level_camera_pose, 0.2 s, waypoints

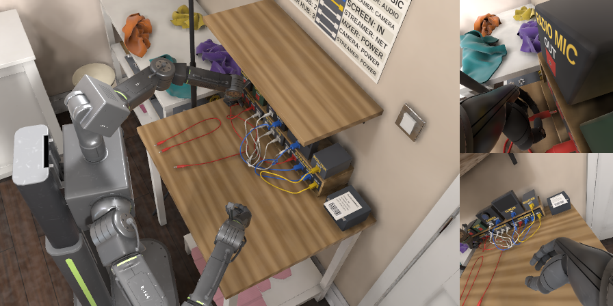R 59 1210 737, -42 47 78, 88 41 23, 18, tips 12 24 105, 20 55 105, 5 54 106, -8 34 56, -18 33 50. L 100 1368 1352, 47 88 -1, 60 -33 -73, 1, tips 13 -29 90, 16 -46 92, 6 -38 53, -9 -36 47, -19 -35 43. Base. Camera 1395, 3 78 62, 100 -4 0
R515803434458547578588541523018t500500500i500500500m500500500r500500500l500500500 L525842588547588499560467427001t500500500i500500500m500500500r500500500l500500500 B500500500

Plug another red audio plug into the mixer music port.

Rm500499500 L525842588546589498561467428000t502494497i500507496
